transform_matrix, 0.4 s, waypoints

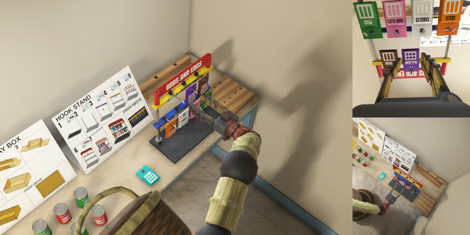R 637 -398 240, 98 22 0, -22 98 0, 61. Base. Camera -220 281 1481, 53 -35 -78, -54 -84 1
matrix: 0.003 -0.219 0.976 0.637 0.000 0.976 0.219 -0.398 -1.000 -0.001 0.003 0.240; gripper: 0.061
base: 0.000 0.000 0.000

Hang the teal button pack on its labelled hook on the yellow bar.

matrix: -0.215 -0.224 0.951 0.598 -0.056 0.975 0.217 -0.362 -0.975 -0.007 -0.222 0.215
